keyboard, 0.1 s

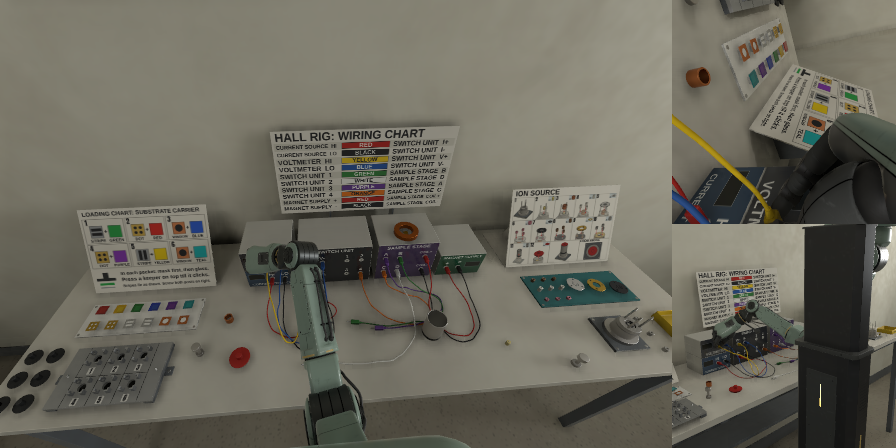R -225 695 577, -7 77 64, -100 -4 -6, 0, tips 20 44 148, 22 69 150, 8 53 77, -13 51 68. Base. Head 86 42. Camera 840, 0 67 75, 100 0 0

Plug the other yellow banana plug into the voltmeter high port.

> s1 thumb 0 -6 2 index -1 6 2
